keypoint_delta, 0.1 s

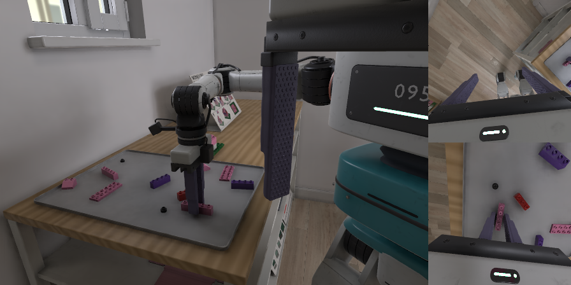R -55 363 561, 0 100 0, 33 0 94, 25. L 88 123 159, 0 100 0, -48 0 88, 128. Base. Camera 386, -1 34 94, 100 3 0

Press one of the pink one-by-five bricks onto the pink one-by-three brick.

R500500500508500524492500476 B500500500
